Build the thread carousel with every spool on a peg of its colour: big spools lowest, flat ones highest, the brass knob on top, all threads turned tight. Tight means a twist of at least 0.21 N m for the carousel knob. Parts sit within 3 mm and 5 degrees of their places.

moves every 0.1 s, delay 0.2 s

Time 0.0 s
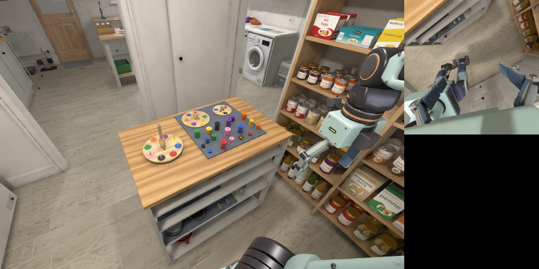C541 R579598327499600501597500524138e556511244

hold
B500499501
B501497502
B503493504
B505490506
B507487509
B508484511
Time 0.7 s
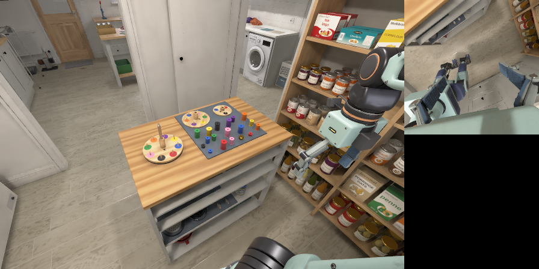C541 R579598327500600501597500524138e556511244

B509480513
B510477514
B511475516
B513473518
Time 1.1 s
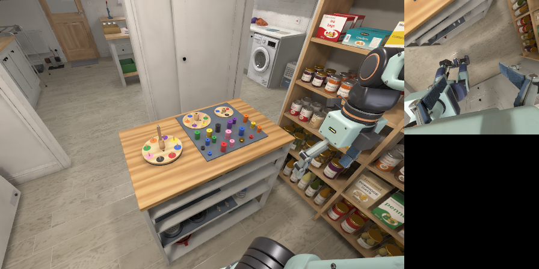C541 R579598327500600501597500524138e557511245

B514471520
B515469521
B515467521
B516466522
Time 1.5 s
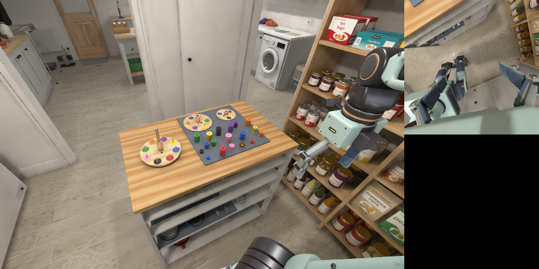C541 R579598327500600501597500524138e558511245

B517464524
B518463524
B518462525
B518463525
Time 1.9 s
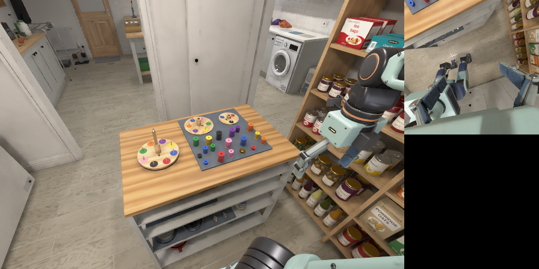C541 R579598327500600501597500524138e558511246

B518462525
B519462525
B519462525
B518463525
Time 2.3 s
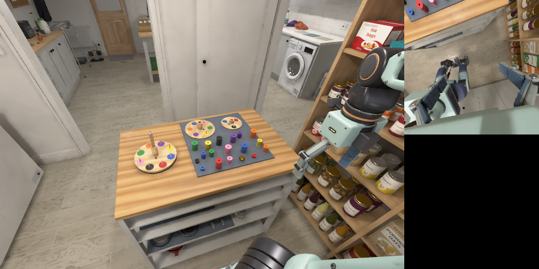C541 R579598327500600501597500524138e558511246

B517464524
B516466523
B515467522
B515469520
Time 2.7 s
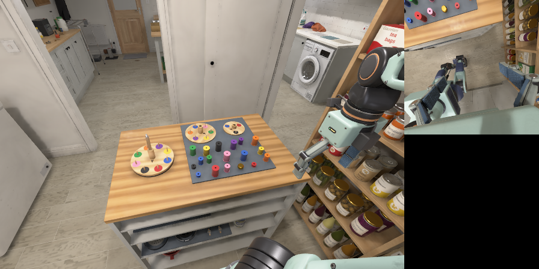C541 R579598327500600501597500524138e558511246

B514470519
B513472518
B511476516
B511478515
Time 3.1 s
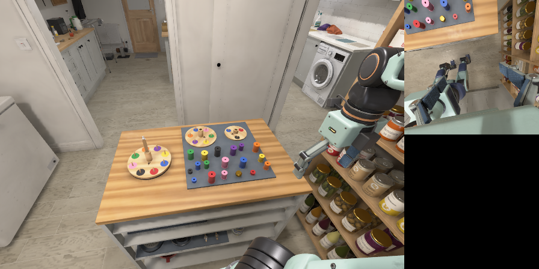C541 R579598327500600501597500524138e557511245

B509480513
B508483511
B506487509
B504490507
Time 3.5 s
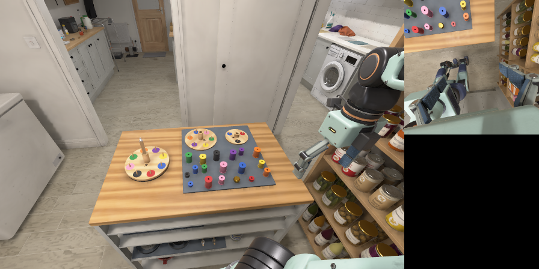C541 R579598327499600501597500524138e557511244

B503493504
B502497502
hold
hold
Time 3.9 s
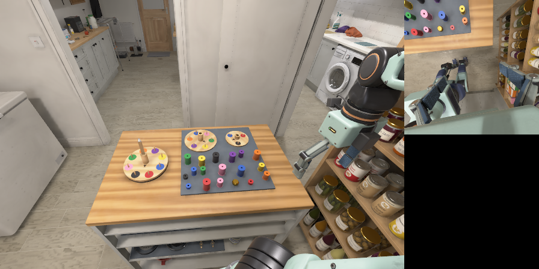C541 R579598327499600501597500524138e556511244

hold
hold
hold
R493503505500500500497
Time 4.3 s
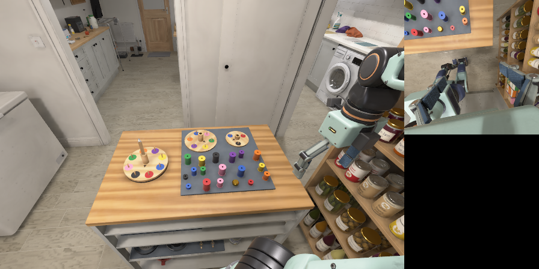C541 R579598327500600501597500524138e556511244

R485507510500500500485
R474513519501500500500
R465518525502500500478
R460521529
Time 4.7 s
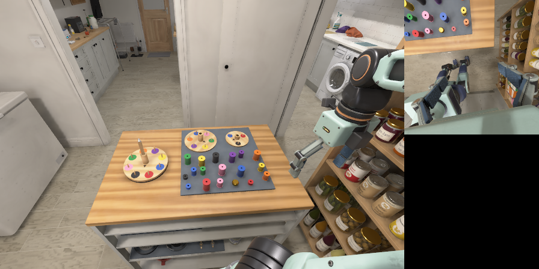C541 R574601331499600501597500524123e554509248

R458521530502500501471e483491532
R459520530503500501500e480493532
R460521529503500501470e470493534
R465517526503500501500e481497527
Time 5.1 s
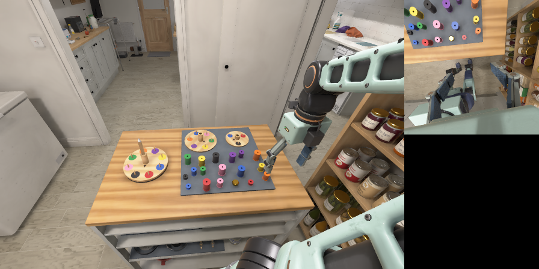C541 R557610343499600503597500524093e545505263

R470513522e505502519
R475513520503500501477e524507517
R470516524e532511524
R462519529503500501500e527513534
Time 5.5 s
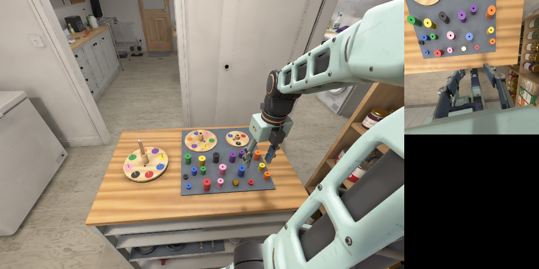C541 R542617353499600506597500524067e545506273

R458521531503499501500
R457522531504499501500
R458521530
R458520530503500501500
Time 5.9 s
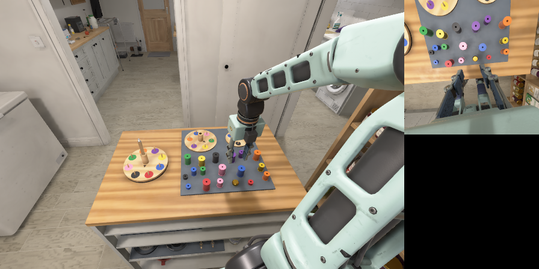C541 R525626366498600509597500524048e553512291

R459520531504500501500
R459520530504500501500
R459519530503500500500
R458519530503500500500e490528542
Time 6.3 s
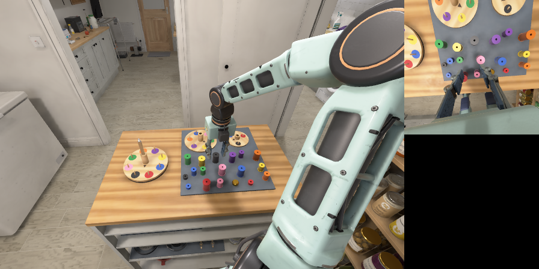C541 R507635379497599513597500524048e550520310

R458520530503500501500e497536543
R461519529e495537540
R469515524502500501500e493531530
R478510516e497523519
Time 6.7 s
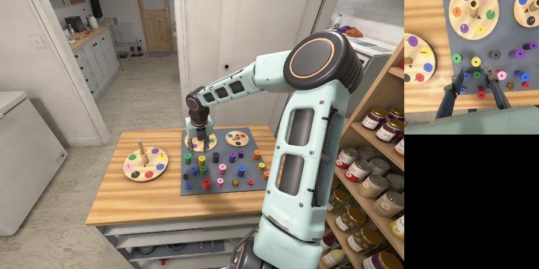C541 R489644392497599515597500524048e546535329

R490504508e501512509
Re502503502
hold
hold
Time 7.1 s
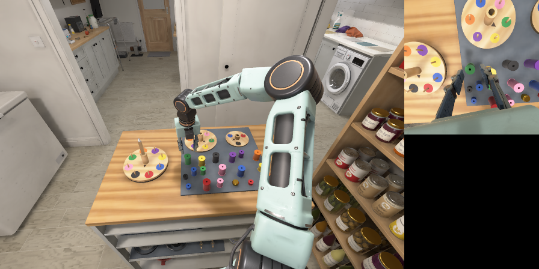C541 R481648397496599516597500524048e544541335

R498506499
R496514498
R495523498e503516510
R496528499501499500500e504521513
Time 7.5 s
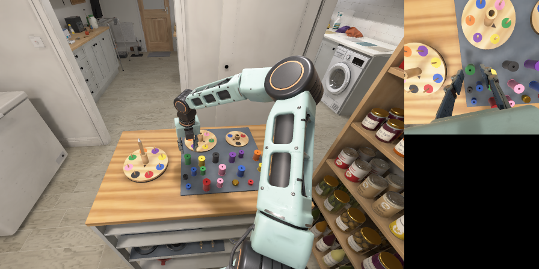C541 R480650397496599516597500524048e544542336

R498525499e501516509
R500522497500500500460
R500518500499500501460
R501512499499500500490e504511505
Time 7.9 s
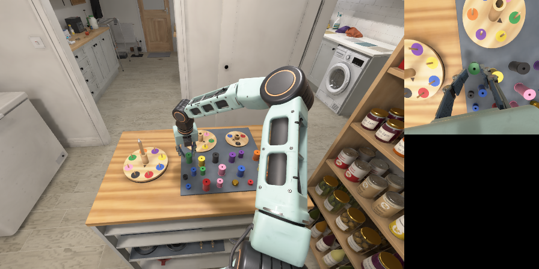C541 R479659397496598518597499524044e544549340

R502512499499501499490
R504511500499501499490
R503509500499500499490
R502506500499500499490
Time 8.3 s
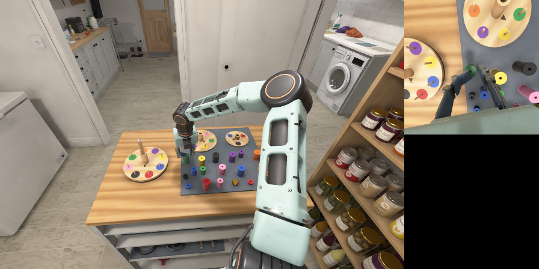C541 R478661397495598518597500524036e546551341

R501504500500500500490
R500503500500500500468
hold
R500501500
